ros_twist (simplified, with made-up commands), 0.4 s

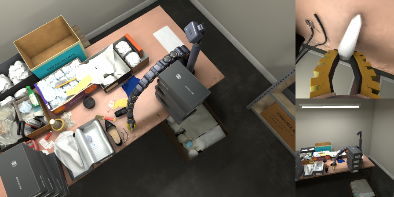R 316 551 36, -12 56 -82, -74 -60 -31, 16. Camera 85 902 1721, 8 -33 -94, -98 -17 -3

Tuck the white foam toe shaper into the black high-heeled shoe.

twist: {linear: {x: 0.109, y: 0.041, z: 0.112}, angular: {x: 0.52, y: -0.02, z: -0.36}}
gripper: {position: 0.014}
